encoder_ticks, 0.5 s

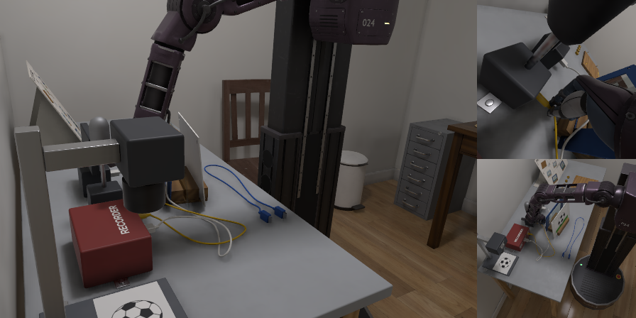R joints 10 79 -101 61 -60 43 -36, -20 -561 42, 0 11 -99, -100 0 0, 0, tips 12 31 106, 20 45 106, 3 40 105, -11 38 102, -24 40 92. Torso joints 839. Base. Camera 819 -773 445, -81 47 -35, 48 87 4
2157,2943,899,2746,1371,2533,1637,0,12,31,106,20,45,106,3,40,105,-11,38,102,-24,40,92,839,0,0,2048

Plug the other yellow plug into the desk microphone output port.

2152,2932,906,2708,1393,2549,1605,0,15,58,95,16,28,99,3,36,103,-11,38,102,-24,40,92,839,0,0,2048
